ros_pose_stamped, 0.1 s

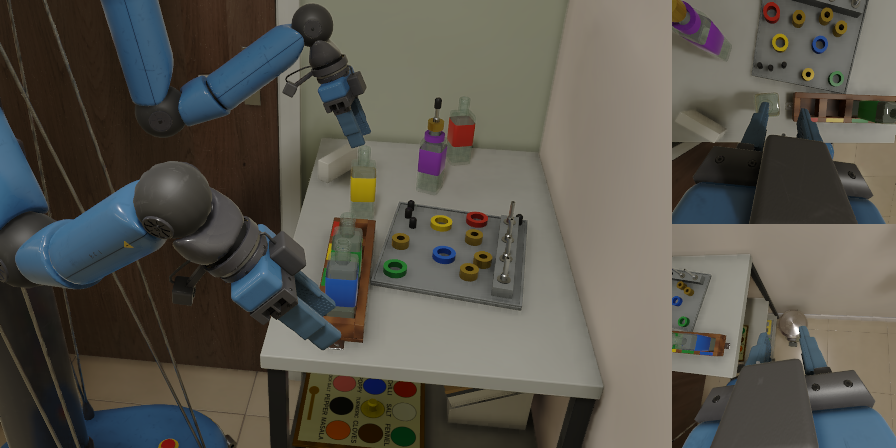R 609 -246 273, 60 29 -74, 44 -90 0, 42. L 460 370 201, 42 3 -91, 9 -100 1, 42. Base. Camera 818 -838 807, -26 80 -54, 94 33 2
right_pose: {position: {x: 0.6086, y: -0.2465, z: 0.2734}, orientation: {x: -0.910, y: -0.210, z: -0.348, w: 0.081}}
right_gripper: {position: 0.0421}
left_pose: {position: {x: 0.4600, y: 0.3696, z: 0.2013}, orientation: {x: -0.975, y: -0.045, z: -0.217, w: 0.007}}
left_gripper: {position: 0.0419}
base: {forward: 0.0000, left: 0.0000, turn_left: 0.000}

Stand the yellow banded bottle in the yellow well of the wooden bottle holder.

right_pose: {position: {x: 0.6086, y: -0.2466, z: 0.2734}, orientation: {x: -0.910, y: -0.210, z: -0.348, w: 0.081}}
left_pose: {position: {x: 0.4632, y: 0.3950, z: 0.1935}, orientation: {x: -0.975, y: -0.046, z: -0.216, w: 0.010}}
